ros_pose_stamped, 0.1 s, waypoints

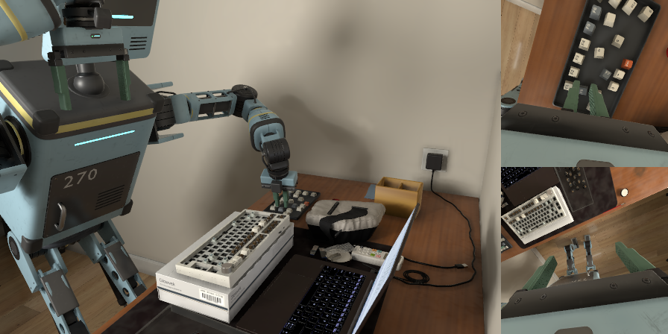R 400 -149 1216, 1 0 -100, 0 -100 0, 110. L 378 489 779, -9 29 -95, 95 31 0, 19. Base. Camera 1073 -561 1319, -59 75 -31, 79 61 -2
right_pose: {position: {x: 0.3999, y: -0.1491, z: 1.2160}, orientation: {x: -1.000, y: 0.000, z: -0.004, w: 0.001}}
right_gripper: {position: 0.1100}
left_pose: {position: {x: 0.3782, y: 0.4893, z: 0.7794}, orientation: {x: -0.579, y: -0.801, z: -0.089, w: 0.124}}
left_gripper: {position: 0.0190}
base: {forward: 0.0000, left: 0.0000, turn_left: 0.000}

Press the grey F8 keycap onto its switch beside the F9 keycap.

right_pose: {position: {x: 0.3997, y: -0.1491, z: 1.2161}, orientation: {x: -1.000, y: 0.000, z: -0.001, w: 0.000}}
left_pose: {position: {x: 0.3780, y: 0.4894, z: 0.7712}, orientation: {x: -0.576, y: -0.802, z: -0.088, w: 0.130}}
base: {forward: 0.0004, left: -0.0006, turn_left: 0.000}
